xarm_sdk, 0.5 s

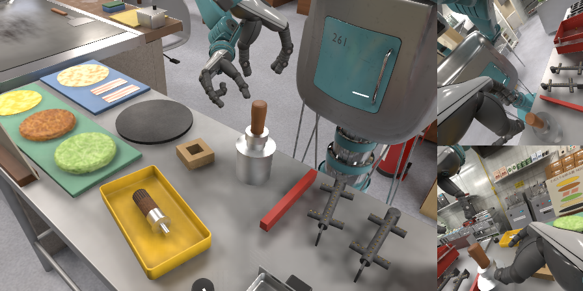R 434 -92 161, 6 90 -42, 100 -6 1, 36, tips 15 12 125, 15 82 126, 6 44 74. L 441 -1 271, 0 0 -100, 95 -32 0, 44, tips 15 -17 124, 24 -76 125, 7 -77 125. Base. Camera 864 415 544, -48 -62 -62, -79 61 1
right.set_servo_cartesian([433.7, -92.1, 160.8, 179.3, -65.0, 87.2])
right.set_gripper_position(322)
right.move_thumb(15.3, 11.7, 124.6)
right.move_index(15.2, 82.2, 125.7)
right.move_middle(6.5, 43.9, 73.8)
left.set_servo_cartesian([440.8, -1.0, 270.7, -180.0, 0.0, 71.6])
left.set_gripper_position(389)
left.move_thumb(15.4, -17.4, 124.5)
left.move_index(24.1, -76.1, 125.3)
left.move_middle(6.7, -76.6, 125.2)
base.move(0.0, 0.0, 0.0)

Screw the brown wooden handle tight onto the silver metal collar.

finish()
